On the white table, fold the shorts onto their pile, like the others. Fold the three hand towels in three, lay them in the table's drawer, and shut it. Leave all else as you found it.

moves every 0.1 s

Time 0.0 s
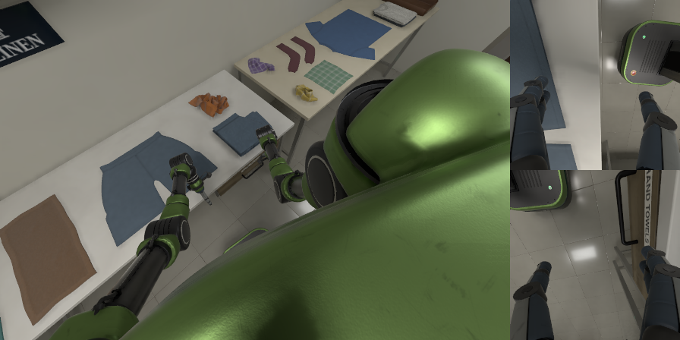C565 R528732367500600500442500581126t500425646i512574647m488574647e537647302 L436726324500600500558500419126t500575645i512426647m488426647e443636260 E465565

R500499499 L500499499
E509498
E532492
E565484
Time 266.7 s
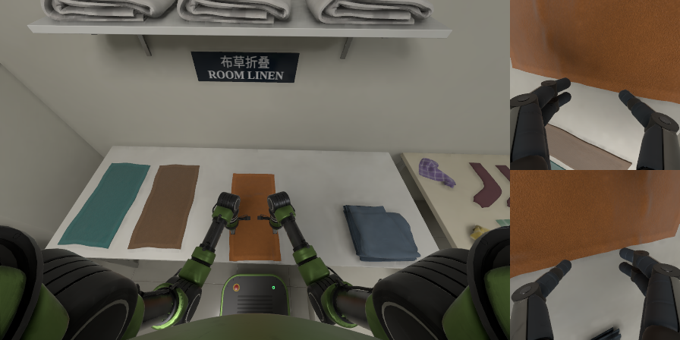C555 R529724329500594533500467594070t500456645i512543646m488543647e559654246 L479724328500595533500533405070t500544645i512457647m488457647e451654244 E500555

R497528500482500500500 L497527500482500500500
R498528500482500501500 L498528500482500500500
R500527501482500500500 L500526500482500500500
R500524501483500500500 L500524500483500500500
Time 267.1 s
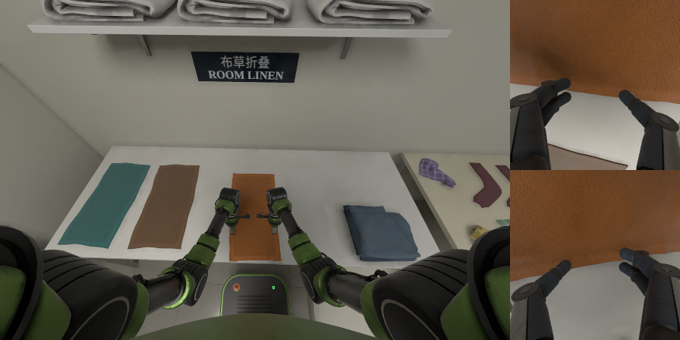C555 R529733329500599514500486599070t500456645i512543646m488543647e556653258 L478733328500599514500514401070t500544645i512457647m488457647e455653256 E500555

R500522501485500500500 L500522501485500500500
R500519500488500500500 L500519500488500500500
R500516499 L500516499492500500500
R500510499496500500500 L500510498
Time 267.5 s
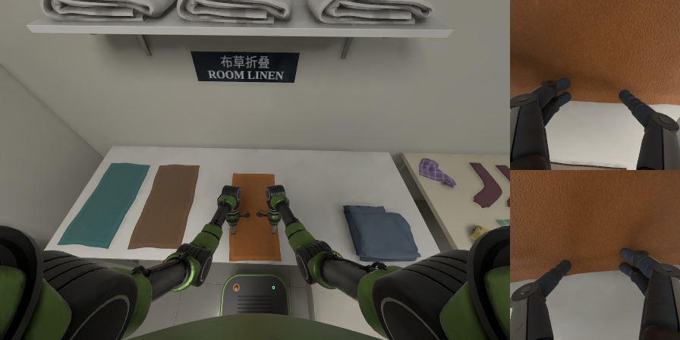C555 R529740328500600501499499600070t500456645i512543646m488543647e552650268 L478740328500600501500501400070t500544645i512457647m488457647e457651266 E500555

L500505499
hold
hold
R500500499
hold
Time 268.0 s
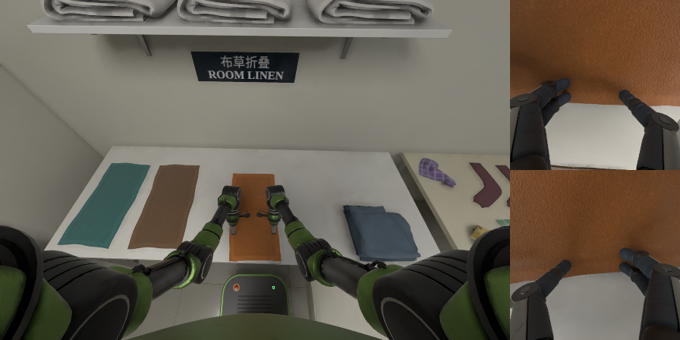C555 R529740329500600500500500600070t500456645i512543646m488543647e552649271 L478740328500600500500500400070t500544645i512457647m488457647e458650269 E500555

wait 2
R500500499 L500500499
R500501499 L500501499
R500502499 L500502499
R500503499 L500503499
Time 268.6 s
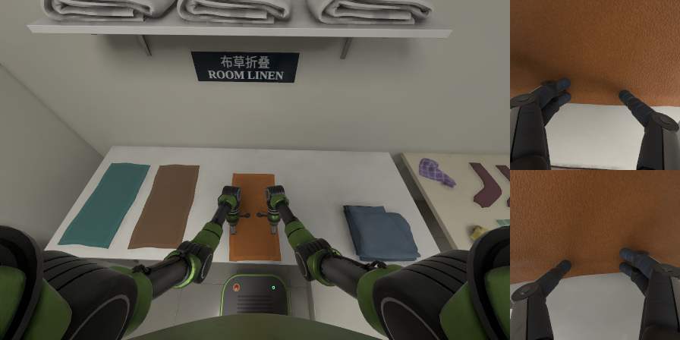C555 R529741329500600500500500600070t500456645i512543646m488543647e552649271 L478741328500600500500500400070t500544645i512457647m488457647e458650269 E500555

R500504499 L500504499
R500504499 L500504499
R500504499 L500504499
R500503499 L500503499
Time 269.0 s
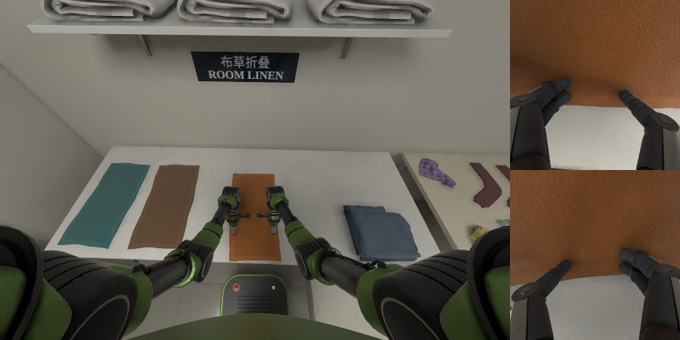C555 R529742329500600500500500600070t500456645i512543646m488543647e552649271 L478742328500600500500500400070t500544645i512457647m488457647e458650269 E500555

R500503499 L500503499
R500504499 L500503499
Rt500504500i500497500m500497500 L500504499t500496500i500503500m500503500
R500502499t500511499i500492500m500492500 L500503499t500489499i500508499m500508499
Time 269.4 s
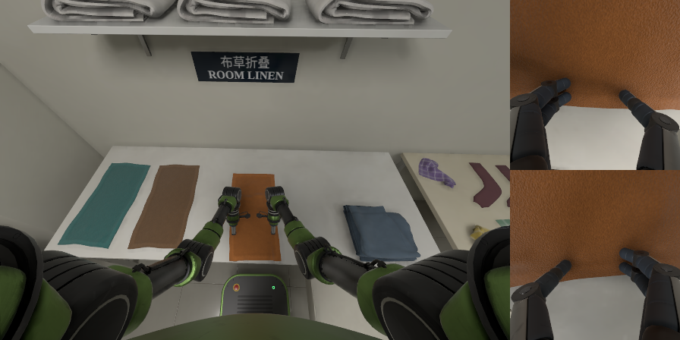C555 R529743329500600501500499600070t500456645i512543646m488543646e551649272 L478743328500600501500501400069t500544645i512457646m488458647e458650270 E500555

Rt500518498i500487499m500487499 L500502499t500482498i500514499m500513499
R501502499t500516498i500487499m500487499 Lt500484498i500513499m500513499
Ri500489499m500489499 Lt500489499i500510500m500510500
R501502498t500505500i500492500m500492500 Li500507500m500507500
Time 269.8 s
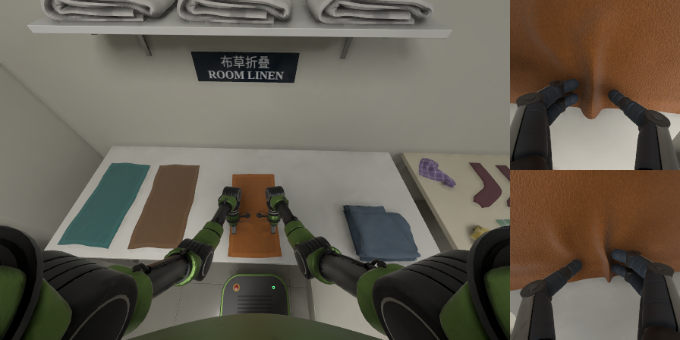C555 R529743329500600501500499600040t500474643i512530645m488531645e551649272 L478743328500600501500501400040t500527643i512470645m488470645e458649270 E500555

Rt500501500i500496500m500496500 Lt500499500i500504500m500504500
R500502498t500495502i500502501m500502501 Lt500505502i500498501m500498501
R500502498t500489502i500508501m500507501 Lt500511502i500493501m500492501
Rt500488502i500509501m500509501 Lt500512502i500491501m500491501
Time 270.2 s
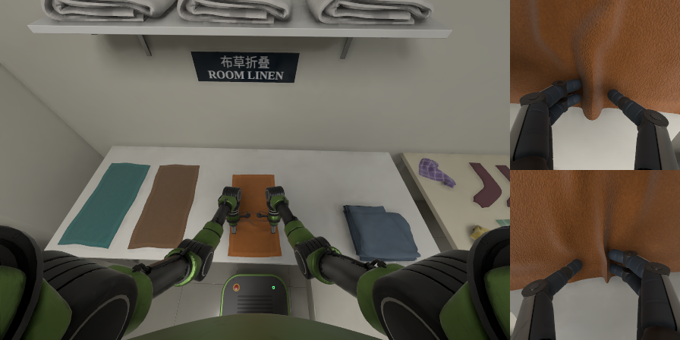C555 R529743329500600501500499600040t500472645i512529646m488529646e551649272 L478743328500600501500501400040t500529644i512471646m488471646e458650270 E500555

Rt500489501i500509501m500509501 Lt500511501i500491501m500491501
Rt500491501i500508501m500508501 Lt500508501i500493501m500493501
Rt500493501m500507501 Lt500506501i500494501m500494501
Ri500505501 Lt500505500
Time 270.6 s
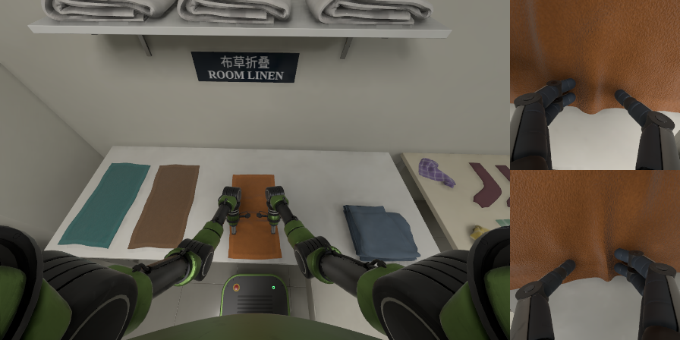C555 R529743329500600501500499600058t500462646i512536646m488536646e551649273 L478743329500600501500501400058t500538646i512464647m488464647e458649271 E500555

Rt500503499i500498500m500498500 L499503498t500497500i500502500m500502500
Rt500513498i500490499m500490499 Lt500487498i500510499m500510499
Rt500523495i500482497m500482497 L499502498t500476495i500518497m500518497
R501502498t500526493i500479496m500479496 Lt500472492i500523495m500523495
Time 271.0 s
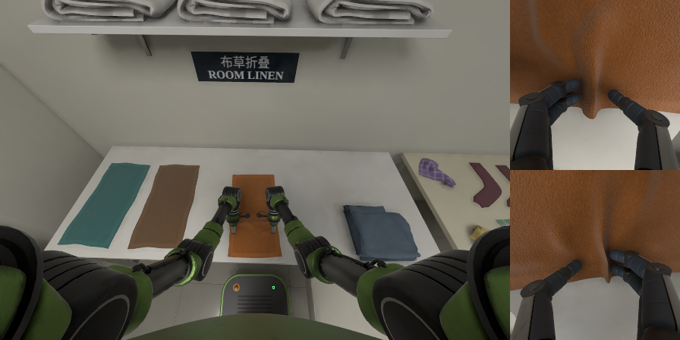C555 R529743329500600501500499600031t500477643i512526645m488526645e551649272 L478743328500600501500501400031t500523643i512474645m488475645e458649270 E500555

Rt500518495i500484497m500484497 L500502498t500480494i500518496m500518496
Rt500506500i500492500m500492500 Lt500493499i500509499m500509499
R500501498t500499503i500497501 Lt500522506i500481504m500481504
R500499499t500479506i500518504m500518504 Lt500527507i500476505m500475505
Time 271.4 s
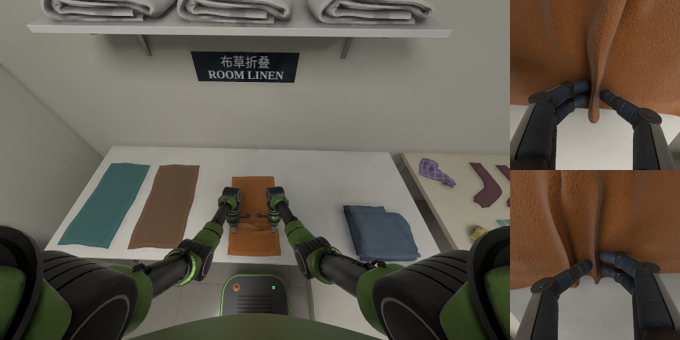C555 R529743329500600501500499600012t500487642i512515644m488515644e552649272 L478743328500600500500500400025t500521643i512479645m488479645e458650270 E500555

Rt500479505i500523504m500523504 Li500475504m500475504
Rt500479503i500524503m500524503 Lt500513502i500482502m500482502
Rt500486501i500517501m500517501
Rt500489500i500512500m500513500 Li500493500
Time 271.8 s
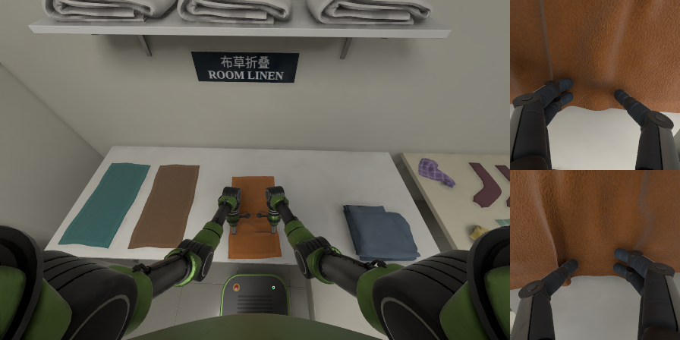C555 R529743329500600501500499600053t500466645i512536647m488535646e551649273 L478743329500600501500501400060t500537646i512460647m488460647e458650271 E500555

Rt500492500m500510501 Lt500502500i500497500m500497500
Ri500505500m500507501 Lt500501500i500499500m500501500
Rt500497501i500503500m500505501 Lt500499500i500502500m500502500
Ri500501501m500503501 Li500503500m500504500
Rt500500501i500500501m500502501 Lt500497500i500505500m500505500
Ri500498501m500501501 Li500506500m500507500
Rt500501500i500497500m500500501 Lt500496500i500507500m500507500
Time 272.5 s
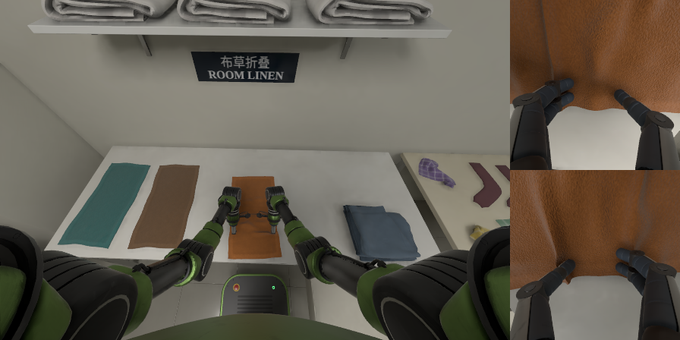C555 R529743329500600501500499600059t500462646i512538647m488538647e551649272 L478743329500600501500501400057t500537646i512462647m488462647e458650271 E500555

Rt500502500i500497500m500499501 Lt500496500i500506500m500507499
Rt500503500i500496500m500498500 Lt500496500i500506500
Rt500503500i500496500m500497500 Lm500505500
Rt500504500i500496500m500497500 Lt500497500i500504500
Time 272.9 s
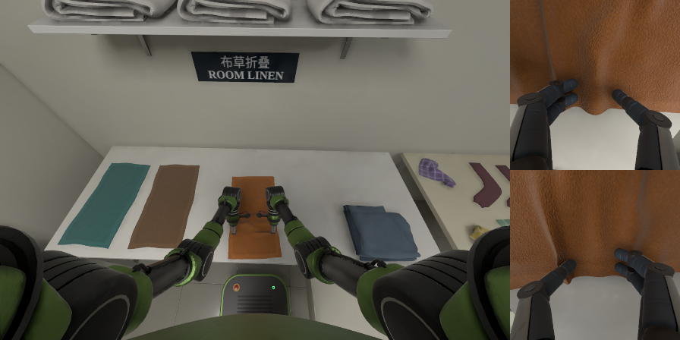C555 R529743329500600501500499600054t500464646i512535647m488536647e551649272 L478743328500600501500501400048t500533646i512468647m488469646e458650271 E500555

Ri500496500m500496500
Ri500496499 Lm500501500
Rt500503500m500496500
Ri500497499m500496499
Rt500502499 Li500501500m500499500
Ri500499500m500497500
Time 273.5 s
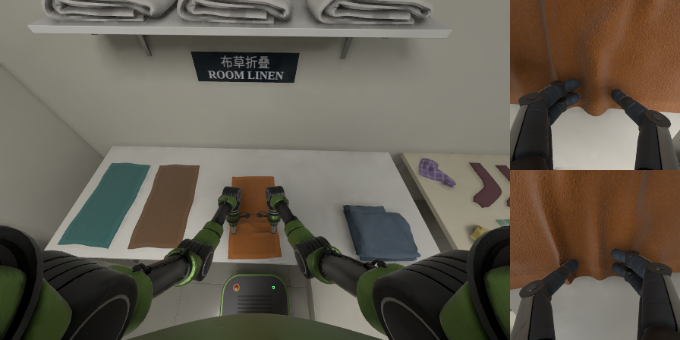C555 R529743329500600500500500600047t500468645i512531646m488532646e551649273 L478743328500600501500501400046t500532646i512469647m488470646e458650271 E500555

Rm500498500 Lt500499500
Rt500502500i500499500m500498500
Rt500501500i500500501 Lt500503500i500497500m500495500
Li500496500m500495501
R500502498t500500501 Lt500504500i500495500m500494501
Rm500499501
R500503498i500501500 Lt500504501i500496501m500495501
Rt500501500i500499500 Lt500501501i500498501m500498501
R500503499t500504499i500497499m500497499 Lt500496500i500502500m500503500
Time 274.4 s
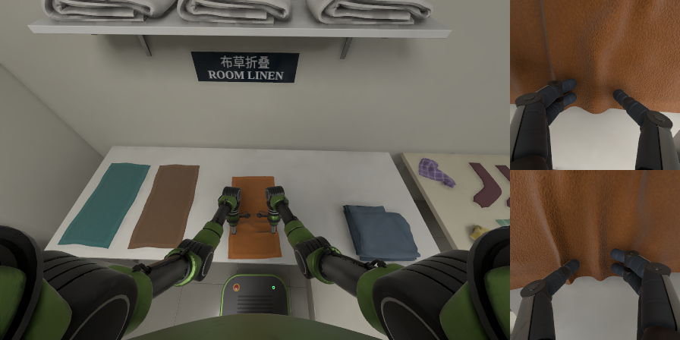C555 R529743329500600501500499600045t500469645i512530647m488531647e551649273 L478743328500600501500501400052t500535646i512466647m488466647e458650271 E500555

R500502499t500509498i500492499m500493499 L499503499t500488498i500509499m500509499
Rt500514497i500489498m500489498 Lt500481495i500515497m500515497
Rt500512497i500490498 Lt500483495i500514497m500514497
R500502499t500511497i500490498m500490498 Lt500489497i500511498m500511498
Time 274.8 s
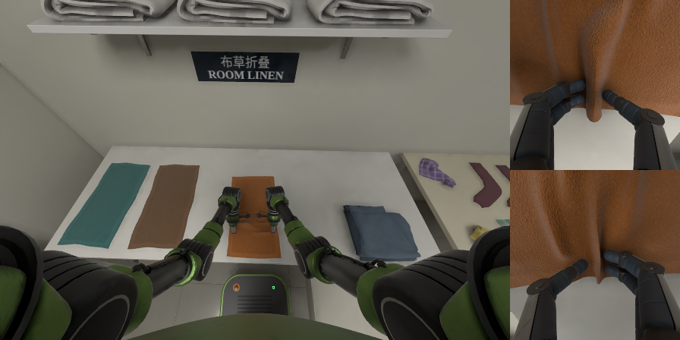C555 R529743329500600501500499600021t500482642i512520645m488521645e551649272 L478743328500600501500501400021t500517641i512479644m488479644e458649270 E500555

R500502498t500505500i500495500m500495500 L500501499t500497500i500505500m500505500
Rt500500501 L500501498t500502502i500501501m500501501
Rt500498502i500500501m500500501 L500502499t500503503i500499502m500499502
R501502498t500498502m500500501 Lt500504503i500498502
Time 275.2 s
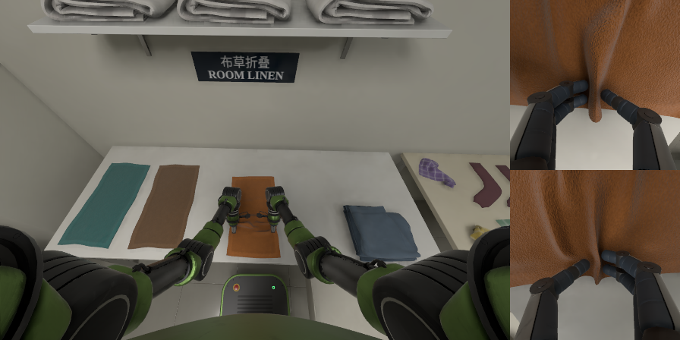C555 R529743329500600501500499600017t500484643i512518645m488518645e551649272 L478743328500600501500501400018t500517643i512482644m488482644e458649271 E500555

R501503498t500497502i500500501m500501501
Ri500500501
Rm500501501 L500503498
Rt500497501i500501501 Lt500504501i500497501m500497501
Rt500495501i500504501m500503501 Lt500506502i500494502m500494502
R500502498t500492501i500506501m500505501 Lt500509502i500492502m500492502
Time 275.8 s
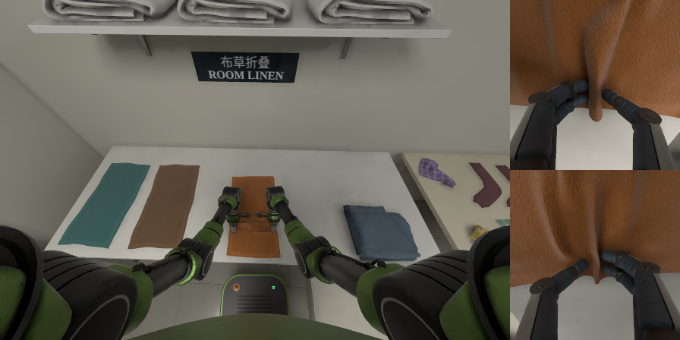C555 R529743329500600501500499600020t500482644i512518646m488518645e552649273 L478743329500600501500501400021t500519644i512481645m488481645e458649271 E500555

Rm500506501 Lt500509502i500492502m500491502
Rt500493501i500507501m500506501 L500503499t500510502i500491502m500491502
Rt500494502i500506501m500506502 Lt500509501i500492501m500492501
Rt500494502i500506501m500506502 L499503499t500508501i500492501m500492501
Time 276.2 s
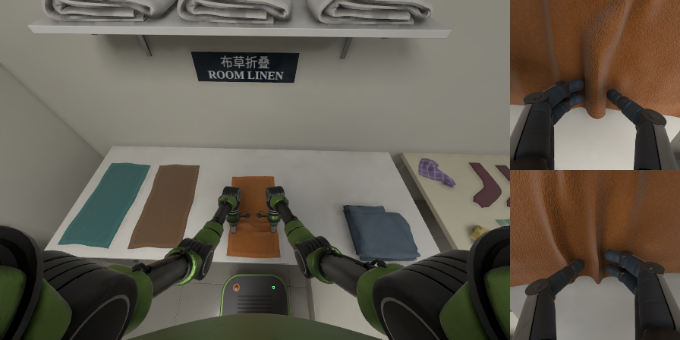C555 R529743329500600501500499600030t500476645i512523646m488522646e551649273 L478743329500600501500501400035t500527645i512475646m488475646e458649271 E500555

Rt500496501i500504501m500504501 Lt500505501i500495501m500496501
Rt500503499i500498500m500499500 L499502498t500497500i500502500m500502500
Rt500512496i500491498m500492498 Lt500485496i500512498m500512498
Rt500520493i500484496m500485496 Lt500474490i500520494m500520494
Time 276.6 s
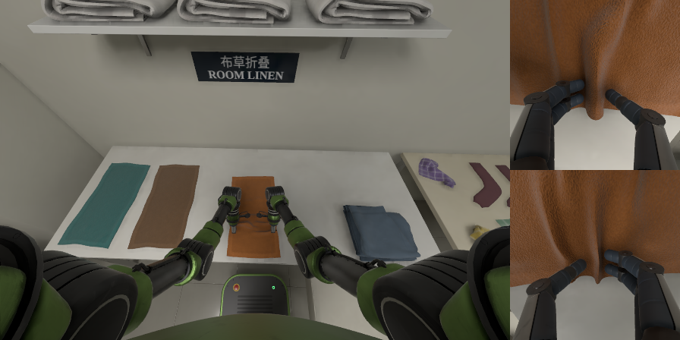C555 R529743329500600501500499600020t500482643i512519645m488519645e551649273 L478743329500600501500501400022t500519643i512480645m488480645e458649271 E500555

Rt500520492i500483495m500484495 L500503499t500473488i500522493m500522493
Rt500518492i500484494m500484494 Lt500482492i500516495m500516495
Rt500508498i500491498m500491498 Lt500493499i500508499m500508499
R501501499t500502501i500496500m500497501 L500501499t500499502i500503501m500503501
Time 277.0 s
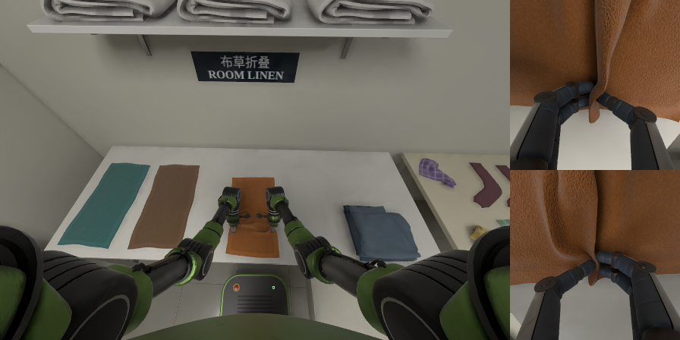C555 R529743329500600501500499600000t500493640i512510643m488510643e551649272 L478744328500600500500500400001t500508640i512490643m488490643e458649271 E500555

R501502499t500499502i500499501m500499501 L500502499t500501502i500501501m500501501
Rt500498502m500500501 Lt500502502i500500501m500499501
Rt500497502i500501501m500501501 Lt500503503i500498502
Rt500496503m500502502 Lt500504503i500497502m500497502
Rt500495503i500502502m500503502
Rt500495503i500503502m500504502 Lt500504502i500496502m500496502
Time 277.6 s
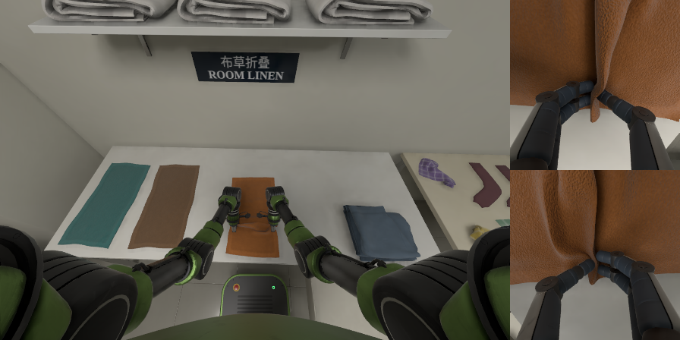C555 R529743330500600501500499600003t500491642i512511645m488510645e551649273 L478744329500600500500500400004t500510643i512490644m488490644e458649272 E500555

Rt500493503i500505502m500505502 Lt500506502i500494502m500494502
Rt500492503i500506502m500507502 Lt500509502i500492502m500492502
R500503498t500491503i500506502 L500502499t500509502i500492502
R500503498t500490503i500507502m500507502 Lt500509503i500492503m500492503
R500503498t500493503i500504502m500504502 Lt500506503i500495503m500494503
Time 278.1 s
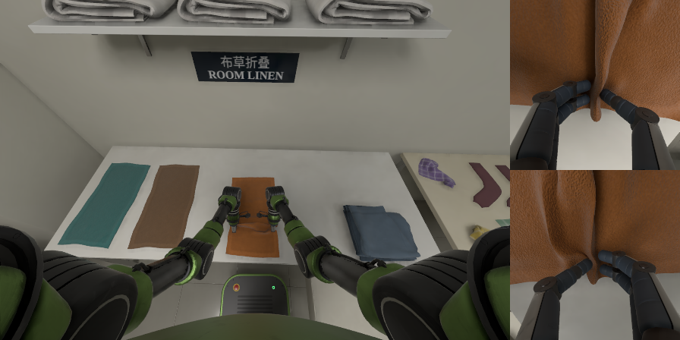C555 R529743330500600501500499600010t500487643i512514646m488514645e551649273 L478743329500600500500500400014t500516644i512485645m488485645e458649272 E500555

Rt500498502i500500501m500501501 Lt500500501i500500501m500500501
Rt500504499i500496499m500496499 Lt500490497i500507498m500507498
R500503498t500508497i500492498m500492498 Lt500483493i500513495m500513495
Rm500493498 L499502499t500487494i500511496m500511496
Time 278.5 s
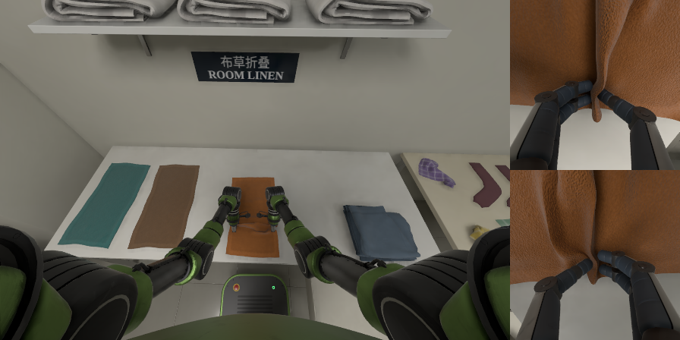C555 R529743329500600500500500600004t500490643i512511645m488511645e551649273 L478743329500600500500500400002t500509642i512490644m488490644e458649271 E500555

Rt500511495i500490496m500490496 Lt500487494i500512496m500511496
R501501499t500512495i500490496m500491496 L500501499i500511496
Rt500520489i500484492m500484493 L500502498t500481489i500516493m500516493
R501502499t500521488i500482491m500483492 Lt500479488i500518492m500517492
hold
R500502499t500520489i500483492 L500503499t500479488
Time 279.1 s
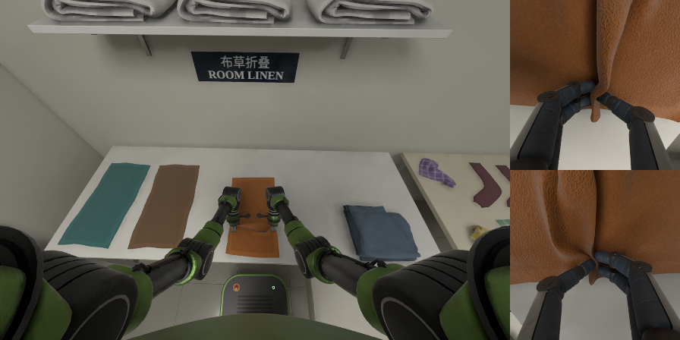C555 R529743329500600501500499600000t500493642i512508644m488508644e552649273 L478744329500600501500501400000t500508641i512492644m488492643e458649271 E500555

Rt500519489m500484493
hold
R500503499m500485493
Rt500519490i500484493
Rt500521488i500482492m500483492 L499502499
R500502499i500482491
Rt500521487i500481491
hold
L500503499
hold
Rt500522487
Rm500482491 L500502499
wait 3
R500499499502500500500 L500498499502500500500
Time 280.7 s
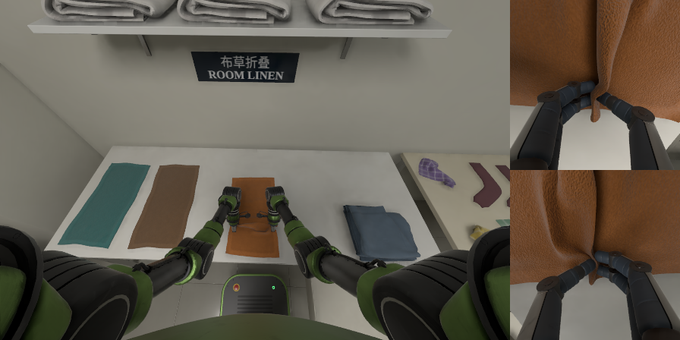C555 R529743329500600501500499600000t500493642i512508644m488508644e551649273 L478744329500600500500500400000t500508641i512492644m488492643e458649272 E500555

R500494499504500500500 L500493499504500500500
R500487500507500500500 L500486500508500500500
R500480501510500500500 L500478501511500500500m500517492
R500473502514500500500 L500471503514500500500
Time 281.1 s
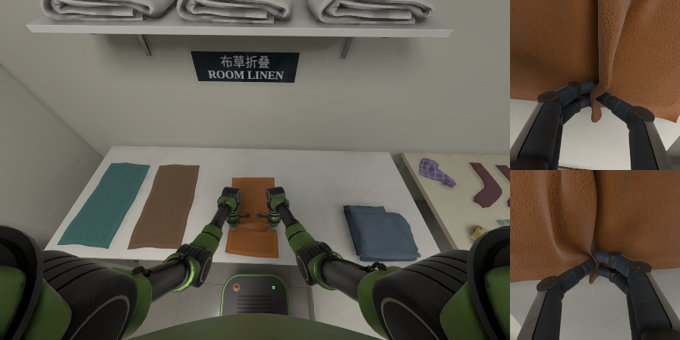C555 R529740329500600506500494600000t500493642i512508645m488507644e553651266 L478740329500600507500507400000t500508641i512492644m488492643e457651265 E500555

R500468504516500500500 L500467504515500500500
R500464508517500500500 L500464509517500500500i500518491
R500463512518500500500 L500464513517500500500
R500464517518500500500 L499464518518500500500
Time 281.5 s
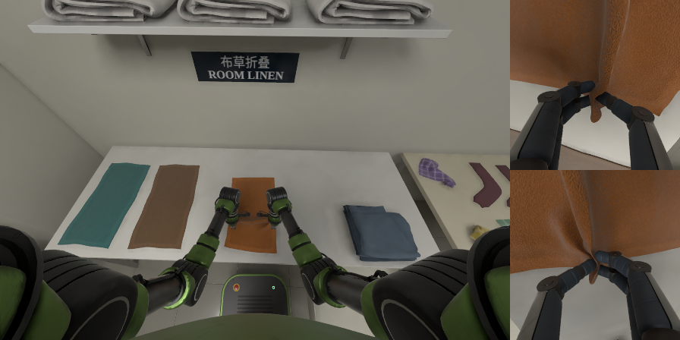C555 R529730332500597524500476597000t500493642i512508645m488508644e556653257 L478730332500597524500524403000t500508641i512492644m488492644e454653255 E500555

R500465521518500500500 L500465521518500500500
R500466523518500500500 L500467522518500500500
R500468524517500500500 L500467524517500500500
R500468526514500500500i500481490 L500468525514500500500
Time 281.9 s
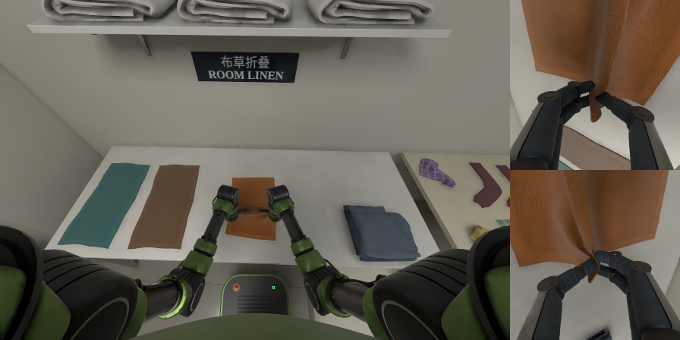C555 R529719340500591542500458591000t500494642i512508645m488508644e558654251 L478719339500591541500541409000t500507641i512491644m488492644e453654250 E500555

R500469527511500500500 L500468527511500500500
R500469529509500500500 L500469529509500500500
R500470531508500500500 L500471531508500500500
R500471533507500500500 L500472532507500500500
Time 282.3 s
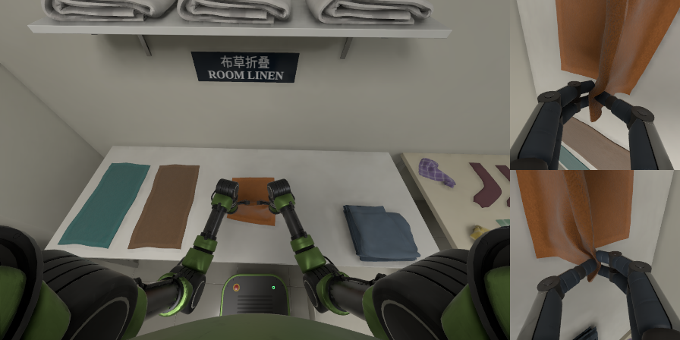C555 R529710349500586551500449586000t500494641i512508645m488508644e557654254 L478710349500586551500551414000t500507641i512491644m488492644e454654252 E500555

R500473533507500500500 L500473534507500500500
R500474534507500500500 L500474534507500500500
R500476535506500500500 L500476535507500500500
R500478537505500500500 L500478536506500500500
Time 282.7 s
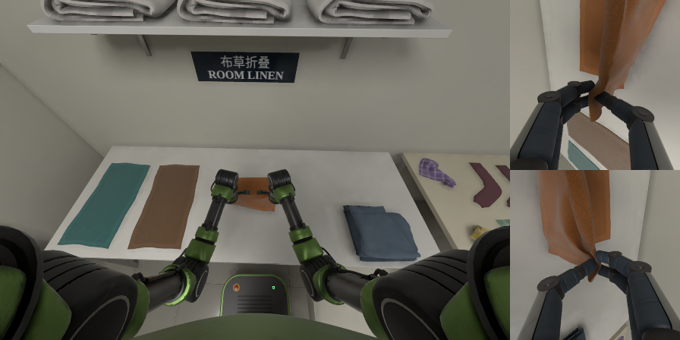C555 R529702360500582557500443582000t500494641i512508645m488508644e555652260 L478702359500582557500557418000t500507641i512491644m488492644e455653259 E500555

R500480537504500500500 L500479537
R500483536504500500500 L500483536503500500500
R501485532 L499485533
R501489526 L500489526502500500500
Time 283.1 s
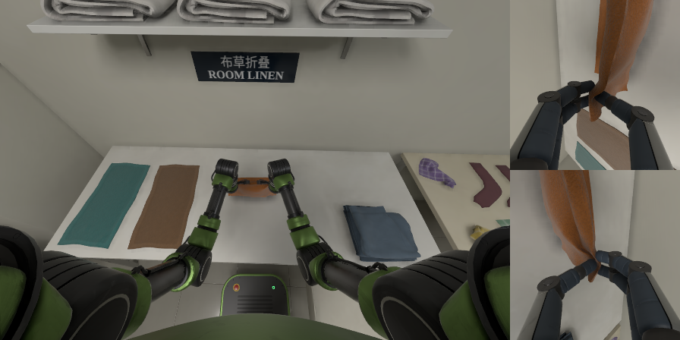C555 R529696371500580561500439580000t500494641i512508645m488508644e553650269 L478696371500580560500560420000t500507641i512491644m488492644e457650268 E500555

R500491519 L500491519
R500494511501500500500 L500495511
hold
L500498501
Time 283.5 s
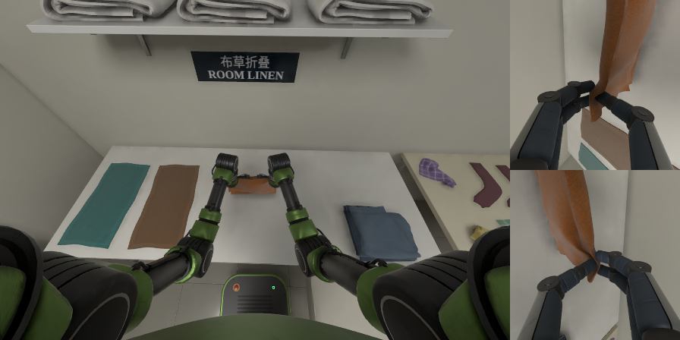C555 R529694376500579561500439579000t500494641i512508645m488508644e552648273 L478694376500579561500561421000t500507641i512491644m488492644e458649272 E500555

hold
hold
hold
hold
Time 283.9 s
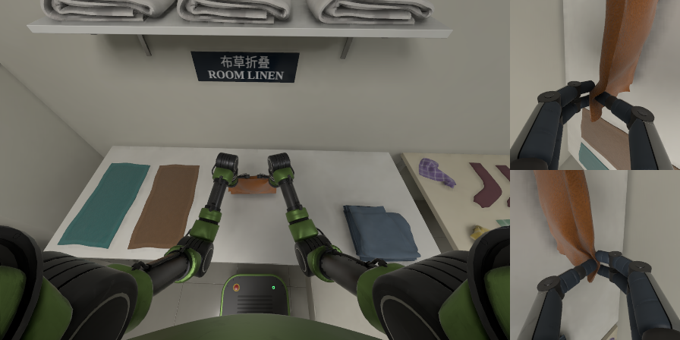C555 R529694376500579561500439579000t500494641i512508645m488508645e552648273 L478694376500579561500561421000t500507641i512491644m488492644e458649272 E500555

hold
hold
hold
hold
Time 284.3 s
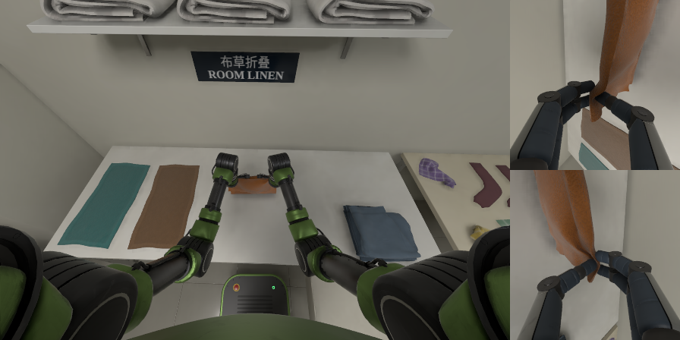C555 R529694376500579561500439579000t500494641i512508645m488508644e552648273 L478694376500579561500561421000t500507641i512491644m488492644e458649272 E500555

hold
hold
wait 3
R500501495 L500501495
R500503491 L500503490501500500500
